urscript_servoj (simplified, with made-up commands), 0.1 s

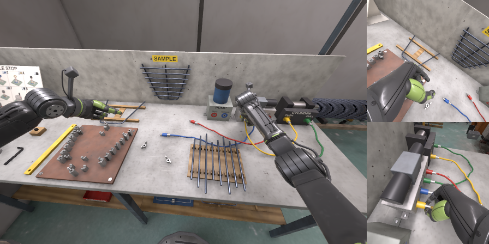R joints 62 16 -43 52 12 -90 127, 691 -272 53, 48 16 -86, -10 -96 -24, 0, tips 10 42 122, 15 62 126, 7 45 63, -10 43 56, -22 42 51. L joints 51 81 -46 114 71 -54 106, 510 330 202, 39 -69 -61, -66 -67 34, 14, tips 15 -26 125, 15 -67 125, 7 -43 74, -10 -40 66, -21 -39 60. Torso joints 428. Base. Camera 100 8 553, 73 7 -68, 10 -99 0
right: servoj([1.0802, 0.2724, -0.7503, 0.9122, 0.2135, -1.5705, 2.2129])
right: rq_move(255)
right: set_thumb([0.010, 0.042, 0.122])
right: set_index([0.015, 0.062, 0.126])
right: set_middle([0.007, 0.045, 0.063])
right: set_ring([-0.010, 0.043, 0.056])
right: set_little([-0.022, 0.042, 0.051])
left: servoj([0.8980, 1.4153, -0.8047, 1.9936, 1.2307, -0.9434, 1.8499])
left: rq_move(217)
left: set_thumb([0.015, -0.026, 0.125])
left: set_index([0.015, -0.067, 0.125])
left: set_middle([0.007, -0.043, 0.074])
left: set_ring([-0.010, -0.040, 0.066])
left: set_little([-0.021, -0.039, 0.060])
set_torso([0.428])
set_base([0.000, 0.000, 0.0000])

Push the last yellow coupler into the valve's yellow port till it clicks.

right: servoj([1.0500, 0.3024, -0.7409, 0.9869, 0.2197, -1.5644, 2.2095])
right: set_thumb([0.018, 0.060, 0.115])
right: set_index([0.020, 0.035, 0.115])
left: servoj([0.8976, 1.4149, -0.8049, 1.9919, 1.2314, -0.9426, 1.8485])
left: set_little([-0.022, -0.039, 0.059])
set_base([0.000, 0.000, 0.0016])
